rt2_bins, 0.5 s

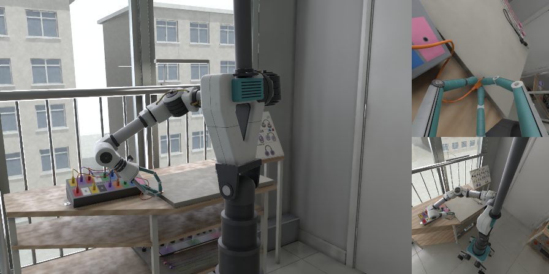R 469 -54 32, -23 -71 -66, -95 1 32, 10, tips 0 -14 199, 7 4 198, -11 8 199. Base. Camera -627 870 533, 65 -74 -18, -75 -66 -1

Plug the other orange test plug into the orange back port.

0 128 129 124 87 88 126 238 128 127 128 129 129 128 127 128 128 128 128 128
